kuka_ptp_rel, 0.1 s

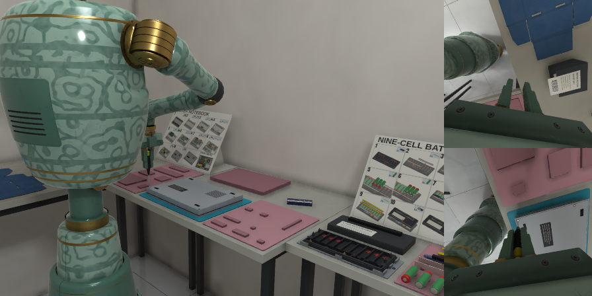R joints 68 8 -104 93 91 -90 -129, 336 19 121, 0 0 -100, 92 -38 0, 13. L joints 42 90 -71 131 90 -79 18, 264 386 199, 1 0 -100, 76 64 1, 22. Torso joints 468. Base. Camera -785 -831 506, 88 42 -22, 43 -90 1

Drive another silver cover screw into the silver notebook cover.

R: PTP_REL {A1 -0.14, A2 -0.01, A3 -0.01, A4 -0.12, A5 -0.18, A6 0.10, A7 -6.61}
R: GRIP(0.4)
